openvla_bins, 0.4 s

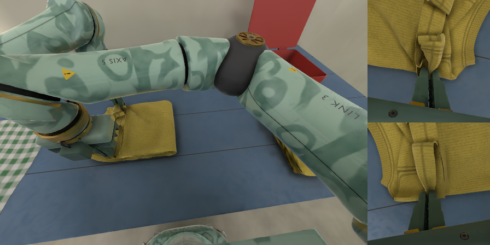R -189 72 331, 0 53 85, 99 -11 7, 3. L -208 -64 426, 1 64 77, -99 10 -7, 4. Base. Head -7 54. Camera 353, 0 -58 -81

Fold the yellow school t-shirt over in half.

128 128 127 128 128 128 45 128 128 128 128 128 128 46 128 128 128 128 128
